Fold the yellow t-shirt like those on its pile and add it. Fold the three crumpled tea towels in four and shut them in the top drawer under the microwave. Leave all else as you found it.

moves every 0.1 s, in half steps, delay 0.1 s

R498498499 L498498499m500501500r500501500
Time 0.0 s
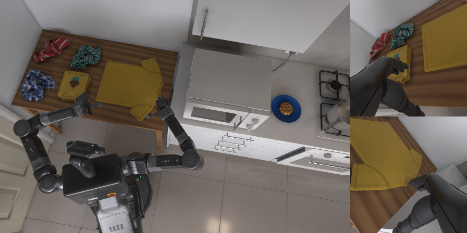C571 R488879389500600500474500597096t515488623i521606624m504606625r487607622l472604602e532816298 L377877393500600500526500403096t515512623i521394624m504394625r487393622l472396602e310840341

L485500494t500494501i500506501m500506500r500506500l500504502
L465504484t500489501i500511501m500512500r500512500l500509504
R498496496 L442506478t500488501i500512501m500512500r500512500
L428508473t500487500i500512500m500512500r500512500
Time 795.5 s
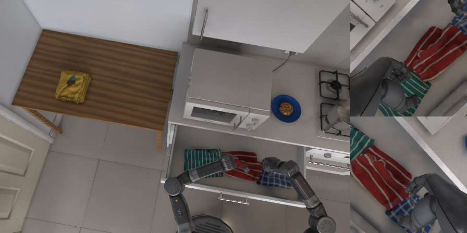C571 R648876297495593464493536593050t515514624i524580625m506580625r490540566l479539559e694833225 L590877300498593463463465414040t515480624i521426625m504425625r488425622l472423609e512847269

R490550517515502496500e503522502 L528552486513498492500
R489550519517502497500 L526550484516498492500
R488556516517504497500 L523556485516498492500
R490554517518504496500 L522556487516500492500
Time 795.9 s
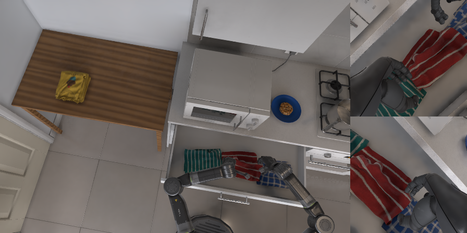C571 R646887302496597474495526597050t515514624i524580625m506580625r490540566l479539559e694837226 L596888297503596472463475411041t515481624i521426625m504425625r488425622l472423609e511853269

R488552516520504497500 L521558485518500493500
R487554515521504498500 L518558486520502493500
R489552515520504497500 L515556486520502493500e490530493
R492552511520504497500 L513556489520502493500
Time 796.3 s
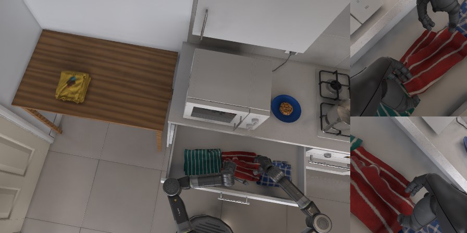C571 R643899306498599488499512599050t515514624i524580625m506580625r490540566l479539559e695843226 L600900295508599485461489408041t515481624i521426625m504425625r488425622l472423609e509861268

R491546506520502497500e502520501 L509552491519500494500
R494544501515502496500 L504548491516500495500
R497538500508502499500 L501542491
R498534499 L501536496
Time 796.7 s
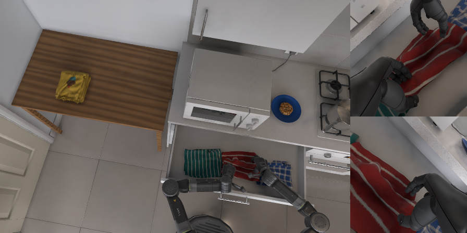C571 R642909308500600499501501600050t515514624i524580625m506580625r490540566l479539559e696847226 L602911294512599497461502408041t515481624i521426625m504425625r488425622l472423609e507867266

R501528498 L500528497
R501520498 L500520497
R501512498 L498508499
hold
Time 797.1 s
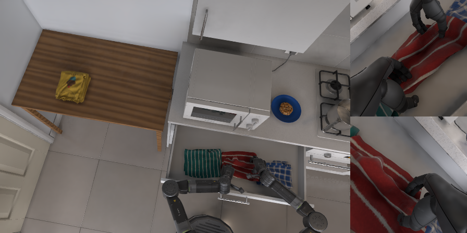C571 R642915308500600499501501600050t515514624i524580625m506580625r490540566l479539559e695851227 L602917294512599498461502408041t515481624i521426625m504425625r488425622l472423609e507871265

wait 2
Rt500505500i500495500m500496500 L501500498
R500496497
Rt500505500i500495500m500496500
Rt500504500i500496500m500496500
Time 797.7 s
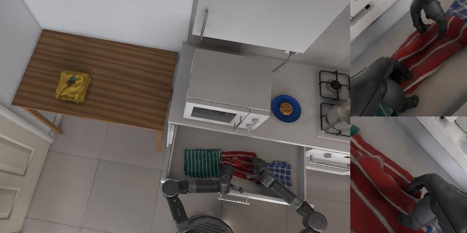C571 R642915308500600499501501600044t515517624i524576625m506577625r490540566l479539559e695851227 L602917294512599498461502408041t515481624i521426625m504425625r488425622l472423609e507871265

Ri500496500m500496500
Rt499503500i500496500m500496500 Lr500501499
Rt499503500i500496500m501496500
Rt500503500i500496500m501496500
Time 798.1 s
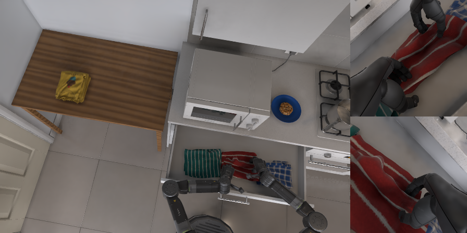C571 R642915308500600499501501600035t515521624i524571625m506573625r490540566l479539559e695851227 L602917294512599498461502408041t515481624i521426625m504425625r488425622l472423609e507871265

Rt500503500i500496500m500496500
Rt500503500i500496500m500496500
Rt500503500i500496500m500496500 Lr500500501
Rt500503500i500496500m500496500
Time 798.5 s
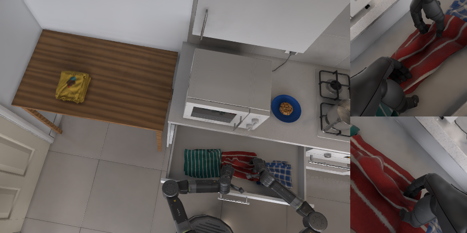C571 R642915308500600499501501600027t515525624i524566625m506568625r490540566l479539559e695851227 L602917294512599498461502408041t515481624i521426625m504425625r488425621l472423609e507871265

Rt500504500i500496500m500496500
Ri500496500m500496500
Rt500504500i500495500m500496500
Rt500504500i500495500m500496500
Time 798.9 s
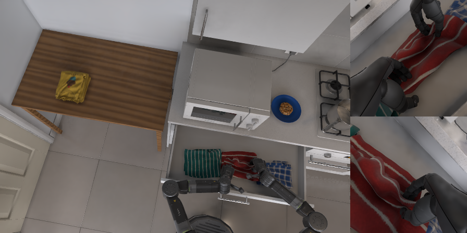C571 R642915308500600499501501600019t515528624i524562625m506563625r490540566l479539559e695851227 L602917294512599498461502408041t515481624i521426625m504425625r488425622l472423609e507871265

Rt500504500i500495500m500496500
Rt500504500i500495500m500496500
Rt500504500i500494500m500496500
Rt500505500i500494499m500496500
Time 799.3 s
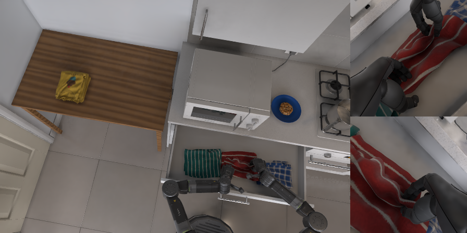C571 R642915308500600499501501600010t515532624i524557626m506558625r490540566l479539559e695851227 L602917294512599498461502408041t515481624i521426625m504425625r488425622l472423609e507871265

Rt500506500i499492499m500495500
Rt500507499i499492498m500495500
Rt500503499i499497499m500495500
Rm500494500
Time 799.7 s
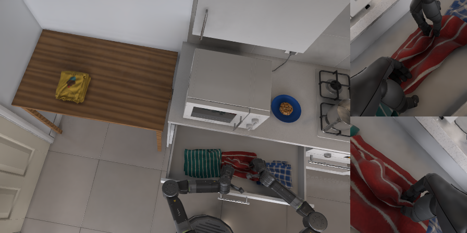C571 R642915308500600499501501600007t514532626i525554627m507553626r490540566l479539559e695851227 L602917294512599498461502408041t515481624i521426625m504425625r488425622l472423609e507871265

Rt502508498i499497499m500499499 Lr500500499
Rt503523493i497489496m499494496r500500499l500500499
Rt505536486i495483493m498489492r500500497l501500497
Rt507545479i493478490m498484490
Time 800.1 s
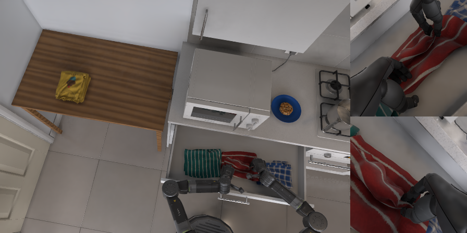C571 R642915308500600499501501600006t513530625i524552626m507550625r490540566l479539559e695851227 L602917294512599498461502408041t515481624i521426625m504425625r488425621l472423609e507871265

Rr500500497l501501497
R500498497i493483491r500500497l501500497 Lr500500501
R500500497i493482491m498482489r500500497l500500498
Rr500500497l500500498
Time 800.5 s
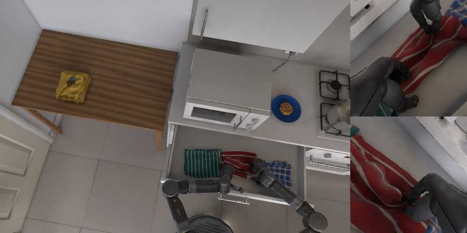C571 R642915308500600499501501600000t512534625i524548625m506551625r490540562l479539555e695851227 L602917294512599497461502408041t515481624i521426625m504425625r488425621l472423609e507871265

R501500496m498481489r500500497l500500498
Rl500501498
Rr500501498
R500500497t508541479l500501499
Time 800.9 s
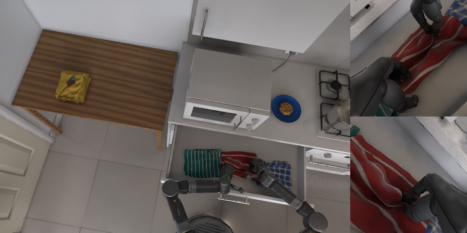C571 R642915308500600500501501600000t512534625i524547625m507551626r490540559l479539553e696851226 L602917294512599498461502408041t515481624i521426625m504425625r488424622l472423609e507871265

Rl500501499 Lr499501500
R499500494r499501499
Rl500501499 Lr500501500
Rr500501499
Rr500501499
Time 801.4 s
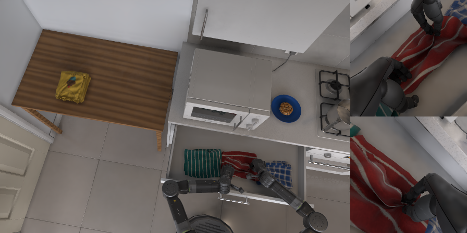C571 R642915307500600500501500600000t512534625i524547625m507551626r490541557l478541551e696851226 L602917294512599498461502408041t515481624i521426625m504425625r487425622l472423609e507871265

R500500497
R501500496r500502499
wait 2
R500500497
hold
Lr500501499
hold
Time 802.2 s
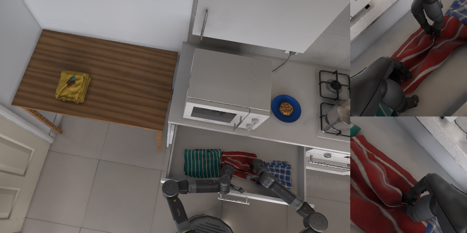C571 R642915307500600500501500600000t512534625i524547625m507551626r490543556l478542551e696851226 L602917294512599498461502408041t515481624i521426625m504425625r487425621l472423609e507871265

hold
R500494497503500500500
R500488497 Lr501500500
R500480500503500500500
R499478502504500498500
R498480503506498499500 Lr500500501
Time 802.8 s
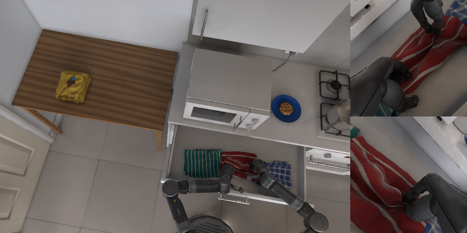C571 R642913307500600501501499600000t512534625i524547625m507551626r490543556l478542551e696851226 L602917294512599497461502408041t515481624i521426625m504425625r488425621l472423609e507871265

R496482505
R496486509503496500500
R495488514504494498500e491492506
R493490517506492499500e490494507
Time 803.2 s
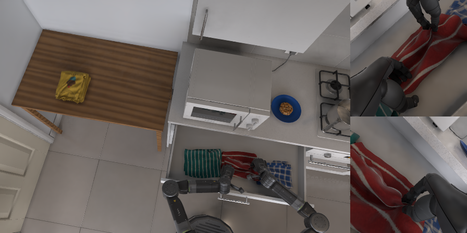C571 R641910309501600504500496600000t512534625i524547625m507551626r490543556l478542551e696850226 L602917294512599498461502408041t515481624i521426625m504425625r488425622l472423609e507871265

R493492517504494501500 Lr499500500
R494496515503496500500
R492496514503496500500
hold
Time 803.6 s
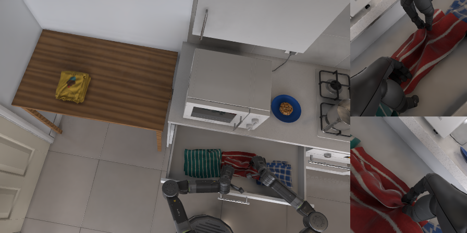C571 R640909312501600506495494600000t512534625i524547625m507551626r490543556l478542551e694849227 L602917294512599498461502408041t515481624i521426625m504425625r487425622l472423609e507871265

R499498502500498500500
hold
hold
hold
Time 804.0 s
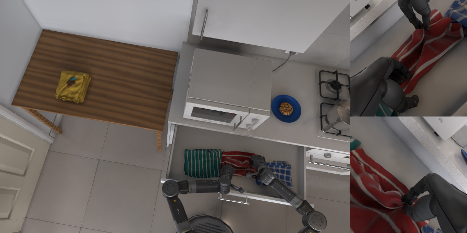C571 R639909314501600507494493600000t512534625i524547625m507551626r490543556l478542551e694849228 L602917294512599498461502408041t515481624i521426625m504425625r487425622l472423609e507871265

Lr501500499
Rt508540481i493484492m497482489
R500500500t506524490i497496497m499494494r499499502l500499501
Rt503499499i501514501m499513499r500498506l501498505
R502502501t503483500i500523501m499523500r500497509l501498508 Lr500500501
Rt503479500i500521500m499522500
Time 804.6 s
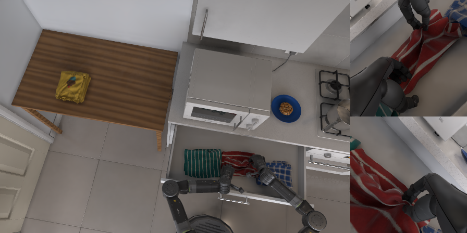C571 R639909314501600507494493600005t513537623i525556626m507558624r490542560l479540554e693849228 L602917294512599497461502408041t515481624i521426625m504425625r488425621l472423609e507871265

Rt501483500i499517499r500499505
Rt500495500i499507499m500504500l500500502 Lr499500500
R500498500
R501496498
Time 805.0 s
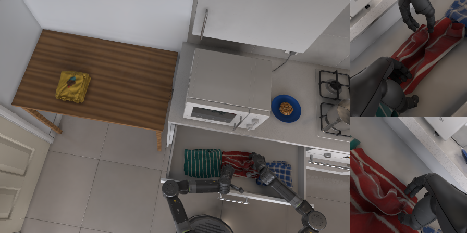C571 R640910314501600507494493600043t515517624i524575625m506576625r490540566l479539559e693850228 L602917294512599498461502408041t515481624i521426625m504425625r488425622l472423609e507871265

R501488498499500502500m500499500
R501474496498498503500
R501462496496498505500 Lr500501500
R501458491496498505500
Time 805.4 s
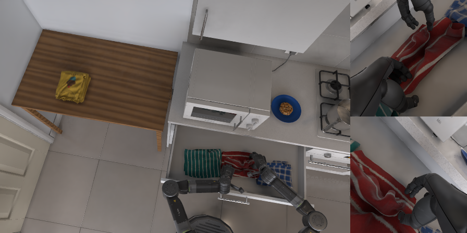C571 R640907314499600506493494600042t515518624i524575625m506575625r490540566l479539560e694849228 L602917294512599497461502408041t515481624i521426625m504425625r487425622l472423609e507871265

R501468486496498505500
R498484476495496506500
R495496459495496506500e520494483
R493500445495496506500
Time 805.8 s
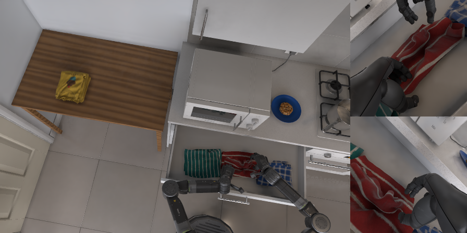C571 R640902311495600503491497600042t515518624i524575625m506575625r490540566l479539560e696846226 L602917294512599497461502408041t515481624i521426625m504425625r487425622l472423609e507871265

R492500437495496506500
R492500440495496506500
R492504450498498506500
R492510460499500504500
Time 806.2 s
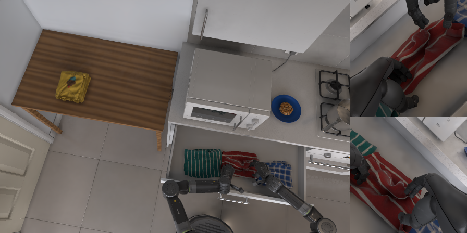C571 R638902299491600500489499599042t515518624i524575625m506575625r490540566l479539560e702846220 L602917294512599498461502408041t515481624i521426625m504425625r487425622l472423609e507871265

R495518466500500503500 Lr501500499
R494524471
R495528476502500501500e508512493
R493524482e505510496
